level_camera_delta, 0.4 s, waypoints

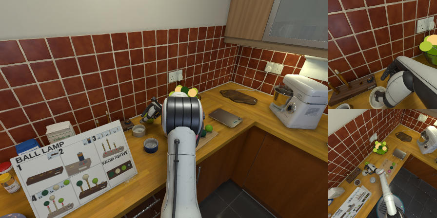R -139 589 828, -72 69 0, -1 -1 100, 24, tips 22 35 176, 21 98 178, 9 62 105, -14 57 94, -30 55 84. Base. Head -42 32. Camera 1631, 0 53 85, 100 0 0

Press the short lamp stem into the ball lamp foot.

R661493524500502500499t500499500i500499500m500500500r500500500l500500500 B500500500
